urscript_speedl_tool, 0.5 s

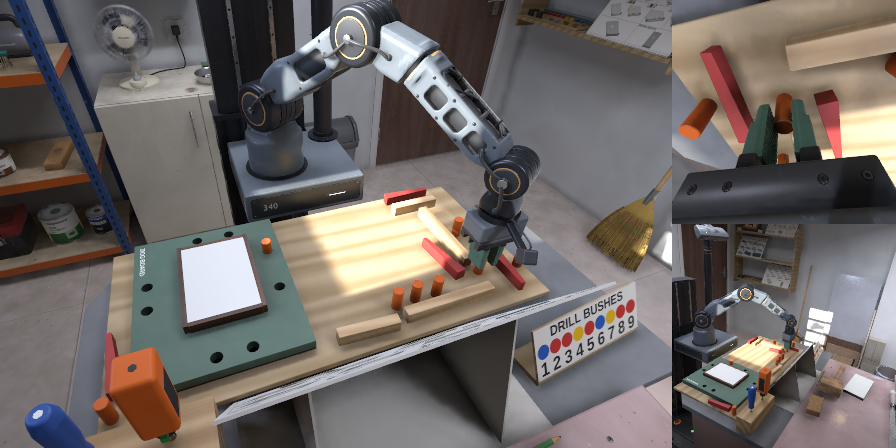R 290 514 537, 0 100 0, -94 0 -35, 18. Base. Camera 1420, 1 63 78, 100 -1 0

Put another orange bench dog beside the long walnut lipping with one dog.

speedl(in_tool([-0.005, 0.025, -0.072, 0.00, 0.00, 0.00]), a=5)
rq_move(223)
set_base([0.000, 0.000, 0.000])
